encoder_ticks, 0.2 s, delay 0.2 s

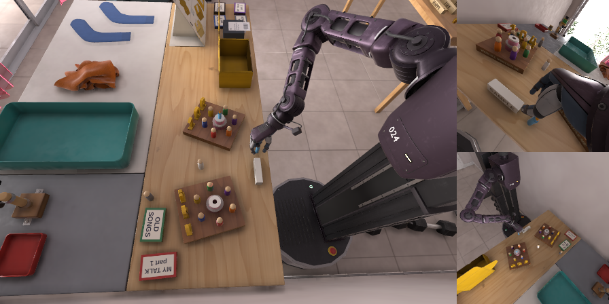R joints 44 70 -93 126 5 -41 93, 360 -176 78, -2 27 -96, 100 9 0, 15, tips 13 20 105, 13 59 105, 5 37 62, -9 34 56, -18 33 51. Torso joints 723. Camera 554 181 775, -10 -46 -88, -99 14 4
2546,2844,991,3484,2108,1582,3110,15,13,20,105,13,59,105,5,37,62,-9,34,56,-18,33,51,723

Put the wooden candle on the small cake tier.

2339,2928,1102,3470,1836,1625,3542,15,13,20,105,13,59,105,5,37,62,-9,34,55,-17,33,50,723
